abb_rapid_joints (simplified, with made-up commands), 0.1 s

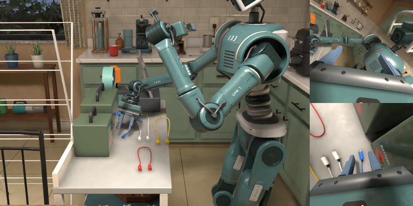R joints 43 32 -54 73 -116 61 -55, 566 -167 850, 26 37 -89, 96 -19 20, 40. L joints 51 34 -10 110 -44 88 -9, 334 120 1335, -37 -92 -13, -88 30 38, 110. Torso joints 488. Base. Camera 424 1393 1494, 0 -95 -31, -100 0 0
T_ROB_R: MoveAbsJ [43.4,31.9,-53.6,73.0,-115.9,60.7,-55.0], v10, fine, tool0;
T_ROB_R: g_MoveTo 39.9;
T_ROB_L: MoveAbsJ [50.8,34.0,-9.7,110.1,-44.2,88.2,-9.0], v10, fine, tool0;
T_ROB_L: g_MoveTo 110.0;
Set_torso [488.4];
Set_base [0.0,0.0,0.0];

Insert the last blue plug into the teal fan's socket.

T_ROB_R: MoveAbsJ [42.9,31.2,-53.7,71.5,-116.5,59.5,-54.7], v60, fine, tool0;
T_ROB_R: g_MoveTo 29.9;
Set_base [0.1,0.0,0.0];
